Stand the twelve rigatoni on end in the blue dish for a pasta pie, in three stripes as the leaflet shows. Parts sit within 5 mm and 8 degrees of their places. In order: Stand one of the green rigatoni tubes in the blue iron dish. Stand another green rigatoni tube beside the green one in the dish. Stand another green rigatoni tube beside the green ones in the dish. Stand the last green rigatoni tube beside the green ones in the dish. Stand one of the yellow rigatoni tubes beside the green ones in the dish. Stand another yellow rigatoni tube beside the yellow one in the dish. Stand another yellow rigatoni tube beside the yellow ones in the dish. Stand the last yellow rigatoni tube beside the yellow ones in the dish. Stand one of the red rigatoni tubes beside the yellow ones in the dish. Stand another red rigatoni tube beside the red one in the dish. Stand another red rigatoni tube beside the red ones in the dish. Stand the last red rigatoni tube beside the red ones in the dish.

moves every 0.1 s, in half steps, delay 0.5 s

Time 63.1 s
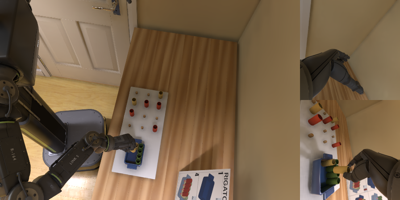C566 R488761314540587471581481555008t513525605i513553605m505538553r492535547l482535543e416687260 L494660426579534449453481414081t513510603i518411604m503411605r489410602l476412586e418629493

hold
R497498503
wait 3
R499514503499498498500t502511497i501490497r499501500
R499528503501494497500t502509498i501492498
R499546503t501507498i500493498
R498556501499496498500i501494498
R498560501t500506498i500494498m500500501r500500501l501499501
R501556502t500506499i501495499m500500502
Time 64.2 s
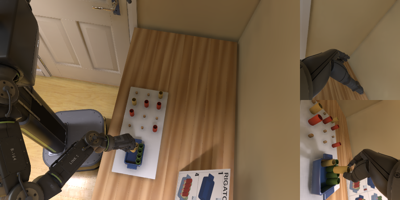C566 R487761314540587471581481555008t513525605i513553605m505538553r492536547l482535543e416688260 L494660426579534449453481414081t513510603i518411604m503411605r489410602l476412586e418629493

R504544505t500505499r500499502
R506530506m500499502l500499501
R506516506i500495499
Rm500500502r500500501l500500501
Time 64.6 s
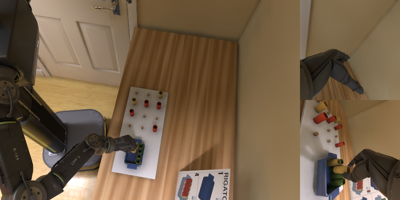C566 R488769315542586472579480557008t514524604i513553605m505538553r491536547l482535543e417692262 L494660426579534449453481414081t513510603i518411604m503411605r489410602l476412586e418629493

Rt500504499
hold
Rr500500501
Rl501500501
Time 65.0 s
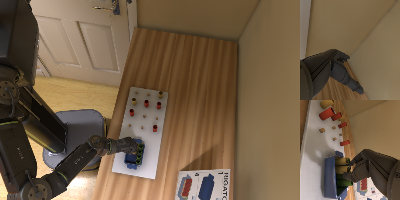C566 R489775315542586472579480558008t513524605i513554606m505537555r491535549l482534545e418696264 L494660426579534449453481414081t513510603i518411604m503411605r489410602l476412586e418629493

Rt500503499i500496499
R498500501t500501500i500499500l500499500
R498502501t500499500i500501500r500500499l500500499
Rt500499500i500502500
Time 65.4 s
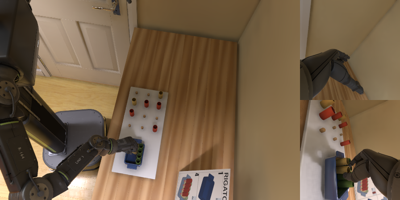C566 R489776315542586472579480557009t513524605i513554606m505537557r491535550l482534545e418697264 L494660426579534449453481414081t513510603i518411604m503411605r489410602l476412586e418629493

R498500501t500498500i500502500
R496490499t500498500i500503500
R494482500t500495500i500507500m500500501r500500501l500500501
R493470513500498500500t500490500i500512500m500499503r500499502l500500502
R495462531498494501500t500489500i500511500m500499503r500499504
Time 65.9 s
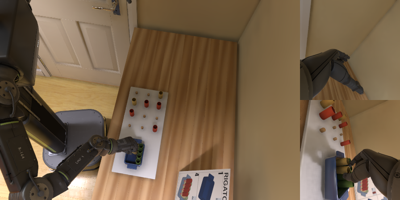C566 R489776315542586472579480557011t513522605i513555606m505537557r491535550l482534545e418697264 L494660426579534449453481414081t513510603i518411604m503411605r489410602l476412586e418629493

R497460564497488503500t500492500m500500504r500499504l500500502e526496509
R497466591495482504500m500500503
R498474614494478506500r500500502l500500501
R498482626492476507500l500500501
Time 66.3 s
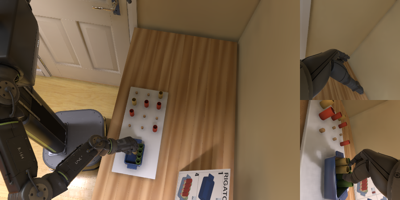C566 R489774316542586472579480558019t513518605i513562606m505537558r492535551l482534546e418696264 L494660426579534449453481414081t513510603i518411604m503411605r489410602l476412586e418629493

R498488633492474507500r500500501
R499494635492474507500l501499502e569540564
R497500635491474505500e571540572
R497504635491474505500
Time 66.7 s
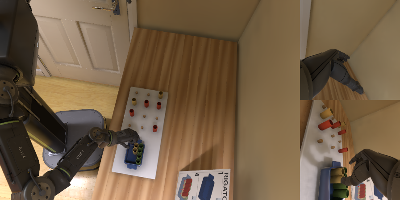C566 R489768330543586473574483565030t513510605i513569606m505537562r492534555l481534548e422697266 L494660426579534449453481414081t513510603i518411604m503411605r489410602l476412586e418629493

R497510635492474507500
R498512633492474507500
R498518618494476506500
R497520602495480504500
